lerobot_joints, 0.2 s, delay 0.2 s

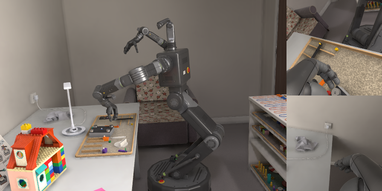R joints 107 61 -64 102 -81 82 -133, 461 -225 478, -5 41 -91, 99 12 0, 96, tips 15 -12 123, 21 106 124, 4 106 125, -13 107 122, -28 104 102. L joints 64 91 -82 95 121 -74 -105, 291 473 103, 1 10 -99, 14 99 10, 20, tips 15 -31 123, 23 -66 125, 6 -66 124, -10 -40 65, -21 -39 59. Torso joints 284. Base. Camera -648 1992 696, 41 -88 -24, -91 -40 -7
{"right_j1.pos": 106.5, "right_j2.pos": 61.2, "right_j3.pos": -64.4, "right_j4.pos": 102.1, "right_j5.pos": -81.3, "right_j6.pos": 82.2, "right_j7.pos": -132.8, "right_grip.pos": 100, "right_thumb_x.pos": 15.0, "right_thumb_y.pos": -12.0, "right_thumb_z.pos": 123.1, "right_index_x.pos": 21.1, "right_index_y.pos": 105.6, "right_index_z.pos": 124.2, "right_middle_x.pos": 4.0, "right_middle_y.pos": 106.3, "right_middle_z.pos": 125.3, "right_ring_x.pos": -12.5, "right_ring_y.pos": 106.7, "right_ring_z.pos": 121.6, "right_little_x.pos": -28.1, "right_little_y.pos": 104.4, "right_little_z.pos": 102.2, "left_j1.pos": 63.6, "left_j2.pos": 91.3, "left_j3.pos": -82.2, "left_j4.pos": 94.8, "left_j5.pos": 121.1, "left_j6.pos": -74.2, "left_j7.pos": -104.6, "left_grip.pos": 20, "left_thumb_x.pos": 15.5, "left_thumb_y.pos": -31.0, "left_thumb_z.pos": 123.2, "left_index_x.pos": 23.2, "left_index_y.pos": -65.7, "left_index_z.pos": 124.7, "left_middle_x.pos": 6.2, "left_middle_y.pos": -65.5, "left_middle_z.pos": 124.1, "left_ring_x.pos": -10.1, "left_ring_y.pos": -40.1, "left_ring_z.pos": 65.3, "left_little_x.pos": -21.4, "left_little_y.pos": -39.4, "left_little_z.pos": 58.9, "t1.pos": 283.7, "forward.pos": 0.0, "left.pos": 0.0, "turn_left.pos": 0.0}

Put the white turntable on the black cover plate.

{"right_j1.pos": 106.5, "right_j2.pos": 61.2, "right_j3.pos": -64.4, "right_j4.pos": 102.2, "right_j5.pos": -81.3, "right_j6.pos": 82.2, "right_j7.pos": -132.8, "right_grip.pos": 100, "right_thumb_x.pos": 14.9, "right_thumb_y.pos": -12.0, "right_thumb_z.pos": 123.1, "right_index_x.pos": 21.1, "right_index_y.pos": 105.6, "right_index_z.pos": 124.3, "right_middle_x.pos": 3.9, "right_middle_y.pos": 106.3, "right_middle_z.pos": 125.3, "right_ring_x.pos": -12.6, "right_ring_y.pos": 106.7, "right_ring_z.pos": 121.6, "right_little_x.pos": -28.2, "right_little_y.pos": 104.3, "right_little_z.pos": 102.2, "left_j1.pos": 61.8, "left_j2.pos": 100.5, "left_j3.pos": -83.3, "left_j4.pos": 100.8, "left_j5.pos": 121.5, "left_j6.pos": -63.6, "left_j7.pos": -94.1, "left_grip.pos": 28, "left_thumb_x.pos": 14.9, "left_thumb_y.pos": -25.3, "left_thumb_z.pos": 124.4, "left_index_x.pos": 23.4, "left_index_y.pos": -67.7, "left_index_z.pos": 125.2, "left_middle_x.pos": 6.1, "left_middle_y.pos": -67.8, "left_middle_z.pos": 124.9, "left_ring_x.pos": -10.1, "left_ring_y.pos": -40.2, "left_ring_z.pos": 66.2, "left_little_x.pos": -21.1, "left_little_y.pos": -39.3, "left_little_z.pos": 59.6, "t1.pos": 283.7, "forward.pos": 0.1, "left.pos": 0.0, "turn_left.pos": 0.0}
